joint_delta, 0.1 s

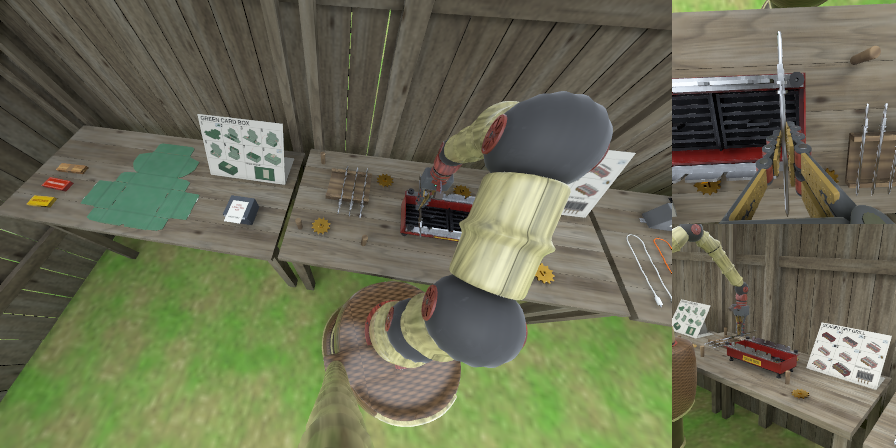R joints 31 1 44 94 1 40 -11, 462 -249 169, 1 1 -100, 35 94 1, 7. Torso joints 269. Base. Camera 40 177 922, 46 -9 -88, -18 -98 0

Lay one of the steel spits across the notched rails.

R539499499502491502468493 B500500500
